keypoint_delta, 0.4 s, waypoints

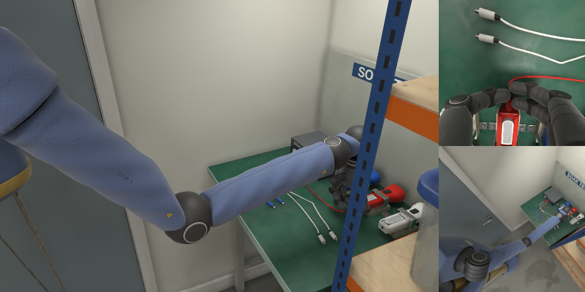R 380 714 797, 5 100 3, -38 0 93, 0, tips 0 -13 159, 15 5 160, -15 10 160. Base. Camera 748, -2 50 87, 100 5 0

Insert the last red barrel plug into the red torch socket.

R500501500506500486494500514t500494500i500513500m500507500 B500500500
